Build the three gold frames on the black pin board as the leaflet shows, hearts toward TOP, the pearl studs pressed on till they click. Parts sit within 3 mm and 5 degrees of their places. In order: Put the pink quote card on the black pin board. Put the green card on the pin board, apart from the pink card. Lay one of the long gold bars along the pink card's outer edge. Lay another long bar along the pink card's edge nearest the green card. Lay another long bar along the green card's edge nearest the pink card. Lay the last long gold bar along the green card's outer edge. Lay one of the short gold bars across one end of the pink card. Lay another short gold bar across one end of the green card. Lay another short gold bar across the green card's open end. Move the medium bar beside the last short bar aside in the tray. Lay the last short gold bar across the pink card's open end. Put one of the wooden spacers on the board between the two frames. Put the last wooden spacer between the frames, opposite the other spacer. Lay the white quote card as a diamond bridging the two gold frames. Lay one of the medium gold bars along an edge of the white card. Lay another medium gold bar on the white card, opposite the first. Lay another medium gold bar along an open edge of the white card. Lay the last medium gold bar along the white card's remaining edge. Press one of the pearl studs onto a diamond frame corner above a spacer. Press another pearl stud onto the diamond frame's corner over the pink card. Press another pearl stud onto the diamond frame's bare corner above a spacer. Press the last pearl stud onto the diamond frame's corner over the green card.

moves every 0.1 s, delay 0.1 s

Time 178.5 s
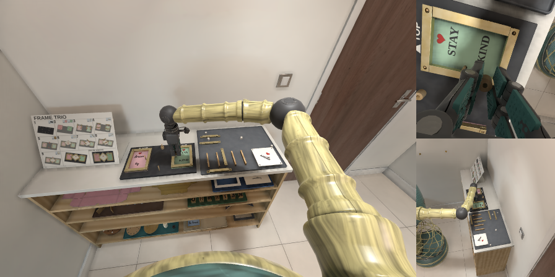C540 R458653404500600500506500400017e570574371 E491540

R473499484500482500500
R473499484500482500500
R473500484500482500500e477505501
R475501485500483500500
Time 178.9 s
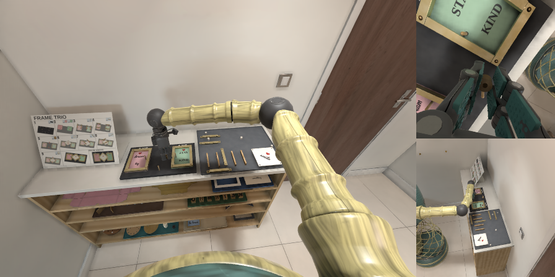C540 R445653396500600500537500407017e560574372 E491540

R478502487500485500500
R484506490500488501500
R490511493500493501500
R496514497500497500500
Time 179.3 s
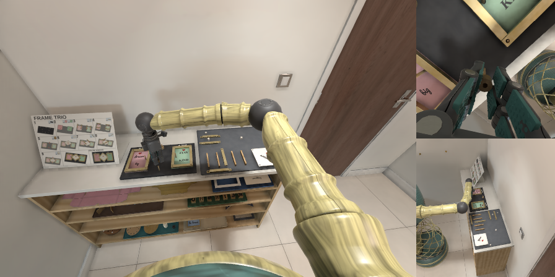C540 R435655391500600500557500418017e551576372 E491540

R498514499500499500500
R499509500
hold
hold
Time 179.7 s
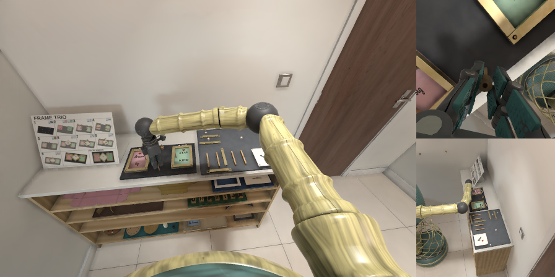C540 R434660390500600500560500420017e550579372 E491540

hold
R501501500
hold
R501502500
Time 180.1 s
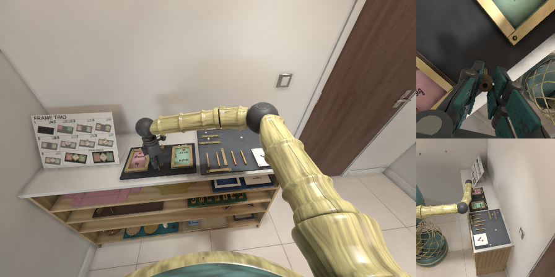C540 R434660390500600500560500420017e550579372 E491540

R501502501
R501503501
R500503500
R500505499
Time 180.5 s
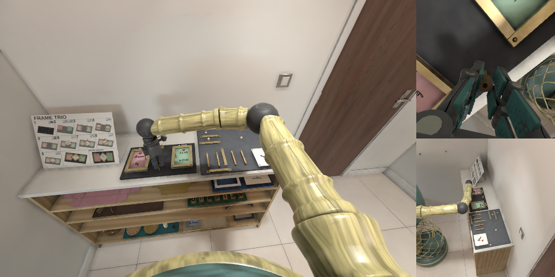C540 R435661390500600500560500420017e550579372 E491540

R499507499
R499510500
R500511500
R500513500
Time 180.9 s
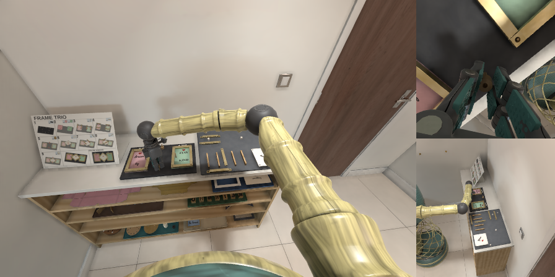C540 R434665390500600500560500420017e550581372 E491540

R500513500
R500512500
R500509500
R500505500
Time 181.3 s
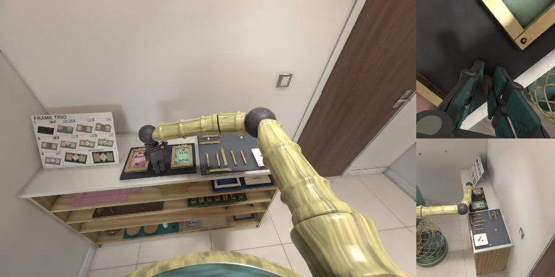C540 R434671390500600500560500420017e549584371 E491540

hold
hold
R500500499500500500510
R500500499500500500509
hold
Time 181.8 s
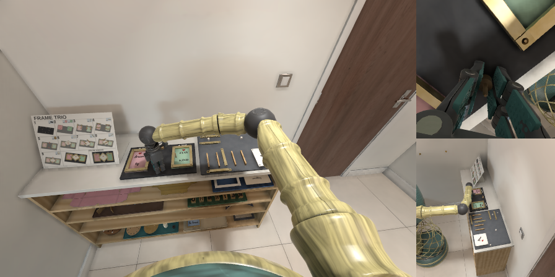C540 R434671390500600500560500420017e549584371 E491540

R500500500
R500496500
R500490500
R500480500
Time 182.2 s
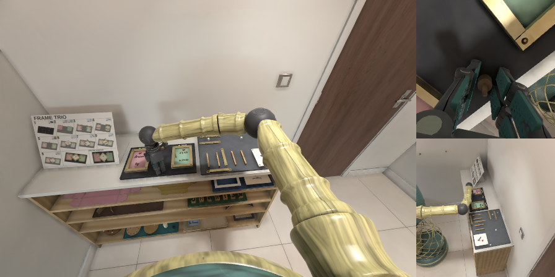C540 R435671390500600500560500420026e549584371 E491540

R500468500e502487501
R503464500500498499500
R509470501501496497500
R517479502502493495488
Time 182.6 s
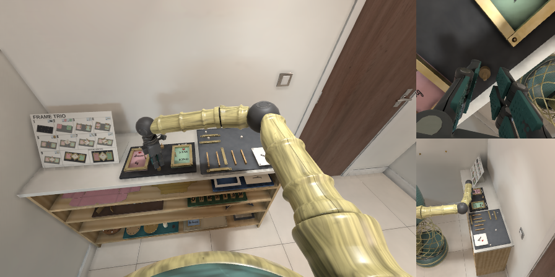C540 R435657390500600500560500420026e551576372 E491540

R525489503502490492500
R532496505503488490500
R535499505504486490500
R537501505504485490500
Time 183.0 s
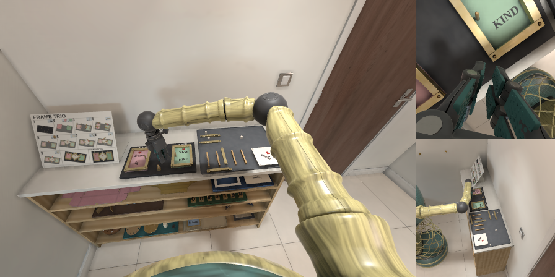C540 R445651392510599505571496430014e555569371 E491540

R537501505504486489500
R537501505504486488500e513490499
R537500505504485489500
R537501505504485489500
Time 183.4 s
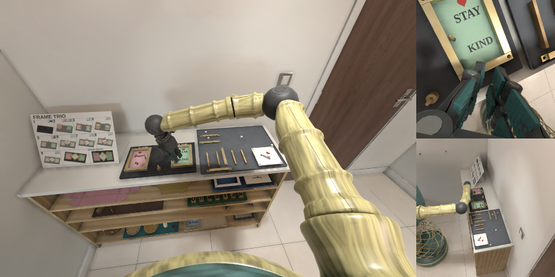C540 R462652394524596515584488446014e562564371 E491540

R537502504504485489500
R536500505504486489500
R536500505504486489500
R537500505504485489500e516489496
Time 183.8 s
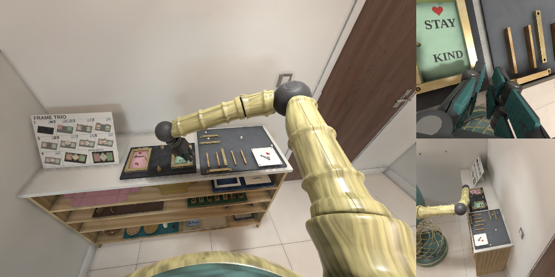C540 R476653396532591526590478463014e570558369 E491540

R536501505504485489500
R537501505504486489500
R536500505504486489500
R536500505504486489500e519487493
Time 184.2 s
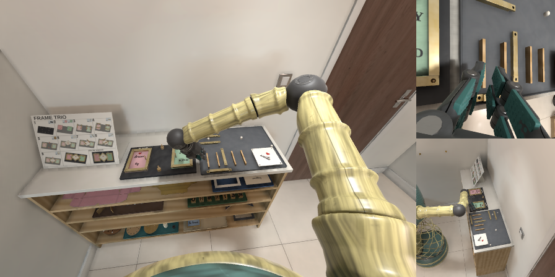C540 R494654398540582541592463484014e578553367 E491540

R536500505504486489500e520490493
R536501505504486489500e520490493
R536500505505485489500e520488492
R536500504504485489500e521488491
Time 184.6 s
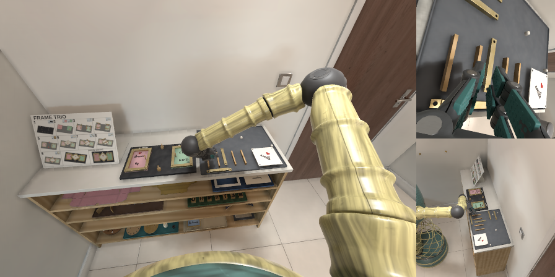C540 R510654400542572555586449502014e587547364 E491540

R535500505504486490500e522487490
R536501505504486490500e521490490
R536500505504486489500e522490489
R536500505504486489500e523490488
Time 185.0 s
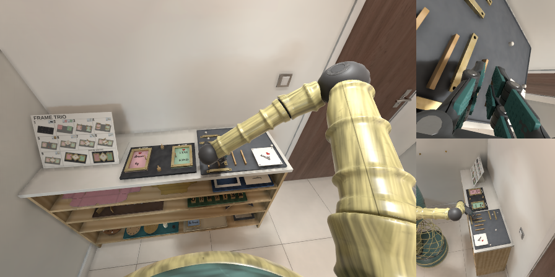C540 R526654402538562569575436516014e597542360 E491540

R536500505504485489500e523490487
R535500505504485490500e524490486
R535500504504486490500e523491486
R536500504505486489500e524492485
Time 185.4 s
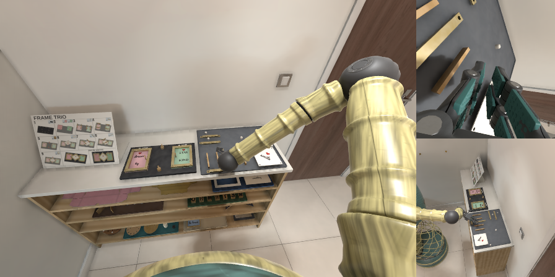C540 R542654405530552580558423527014e607537354 E491540

R536500505505486489500e525492484
R536500505504486490500e525492482
R536500505504485490500e526492481
R535500505504485489500e525493481
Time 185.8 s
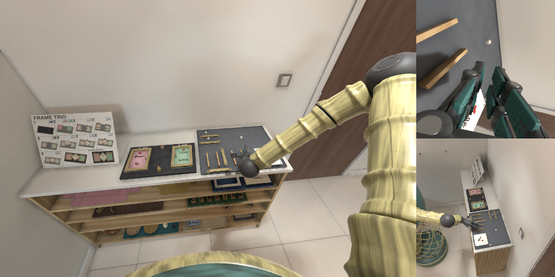C540 R558654407519542589538414533014e618534347 E491540

R535500505504486489500e523493481
R535501504504486490500e523494480
R535500504504486490500e522494480
R534501504504486490500e520495482
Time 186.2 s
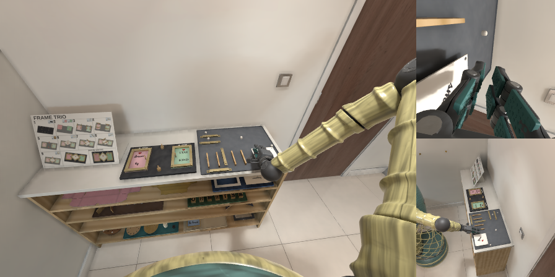C540 R574655409504534594516407533014e629531338 E491540

R530504503503488491500e516498486
R523509503503491493500e512504492
R513514502502494496500e506511500
R507517501501497498500e502514505
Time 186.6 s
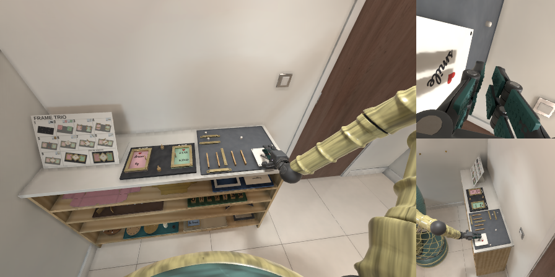C540 R587657410491530595498405530014e636530332 E491540

R502516500e501514506
R500511500
hold
hold
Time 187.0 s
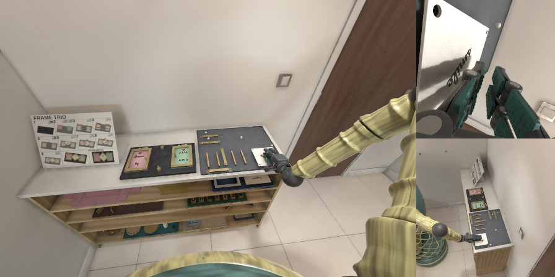C540 R589664410489529595495404529014e636536334 E491540

hold
R498500500
R498502500
R499505500
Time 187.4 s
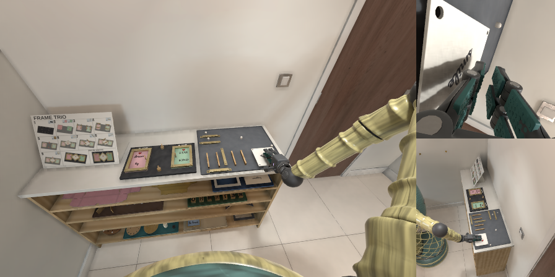C540 R588664410489529595495404529014e636536334 E491540

R499507499499500500500
R499508499
R499507499500500501500
R500506499
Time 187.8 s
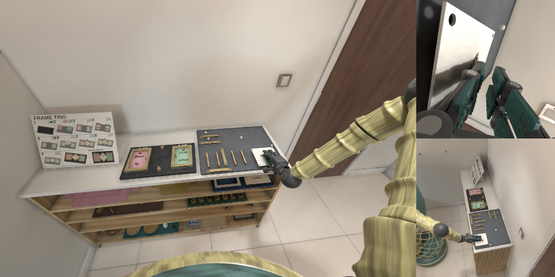C540 R588667410489530595495405530014e635538336 E491540

R500504497
R501502493
R501501489e506500495
R501500487e507501494
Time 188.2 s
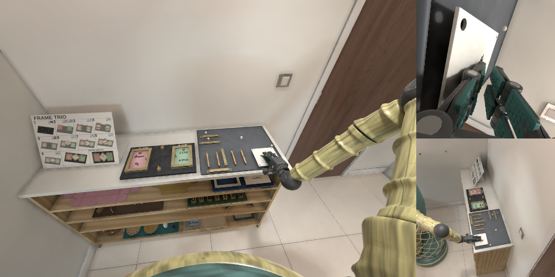C540 R588669409489529595496404529013e636540336 E491540

R502501487
R501501488
R501499491
R501495495
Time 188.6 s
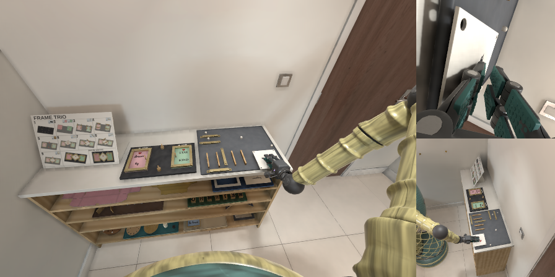C540 R589669404489529595496404529013e638540334 E491540

R500493494
R499494489501500500500
R500496480504500500500e510507493
R500499468506500500500e516515491
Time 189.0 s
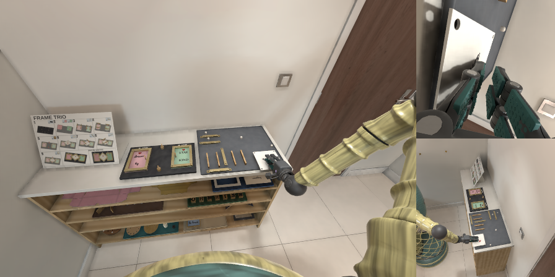C540 R589666401489529595496404529014e639538332 E491540

R500501463506500501500e516519491
R499501464506500501500e514518493
R499504472505500500500e510520496
R500510483504500500500
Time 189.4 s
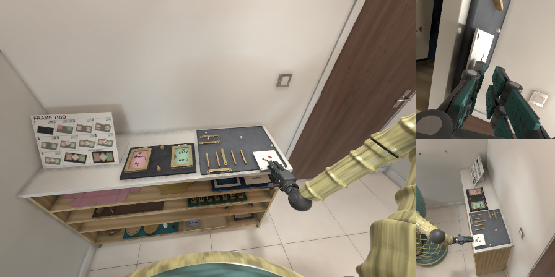C540 R589666388489522597497402522014e645545329 E491540

R500513493
R500514498
R499510500
R499504500
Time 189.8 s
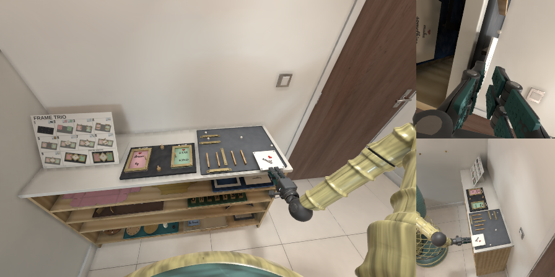C540 R589671382489518598497402517014e646552330 E491540

hold
hold
hold
hold
R498500500
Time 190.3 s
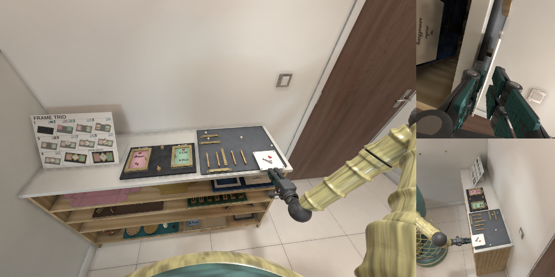C540 R589673382489518598497402517014e646553331 E491540

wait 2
R500499500
hold
R499500500
R494500501500501500500
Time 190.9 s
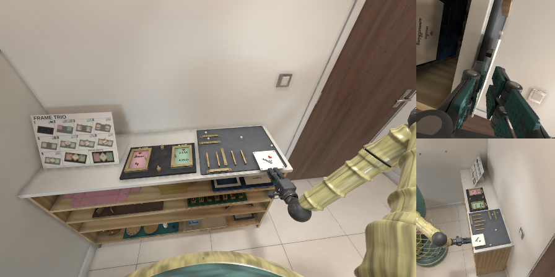C540 R589673382489518598497402517014e646553331 E491540

R490500503e497505504
R489500505500501500500
R491500507500501500500
R494500509500501500500
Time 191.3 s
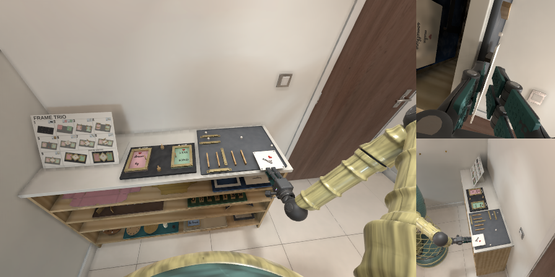C540 R586673383490518598497402518014e645555332 E491540

R497500510500500500486
R499499506501500500500
R500498502502500500500
R500497499504500501500
